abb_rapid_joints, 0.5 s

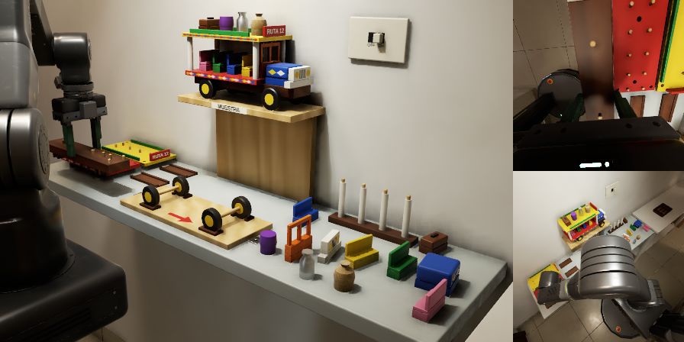R joints -53 37 94 0 49 -36, 389 326 886, 0 0 -100, 100 -2 0, 56. Torso joints 433. Base. Camera -253 -732 1222, 73 61 -32, 64 -77 1
MoveAbsJ [-52.8,37.3,94.1,0.0,48.6,-36.2], vmax, fine, tool0;
g_MoveTo 55.6;
Set_torso [433.3];
Set_base [0.0,0.0,0.0];

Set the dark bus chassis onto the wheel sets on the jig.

MoveAbsJ [-39.8,27.4,104.8,0.2,47.8,-49.3], vmax, fine, tool0;
g_MoveTo 45.6;
Set_base [0.1,-0.2,0.0];
